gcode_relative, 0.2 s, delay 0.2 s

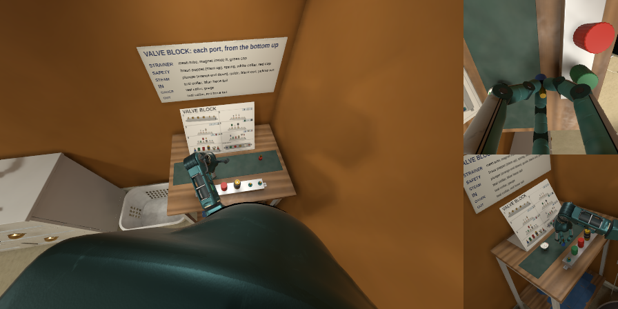R 402 254 95, 1 0 -100, -100 9 -1, 7, tips 0 -9 152, 11 7 153, -12 7 153. Base. Head 20 57. Camera 96 24 844, 51 18 -84, 34 -94 0

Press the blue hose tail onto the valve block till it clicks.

G91 G1 X-24.2 Y4.5 Z-5.0 A-0.1 B0.0 C1.7 S0.0
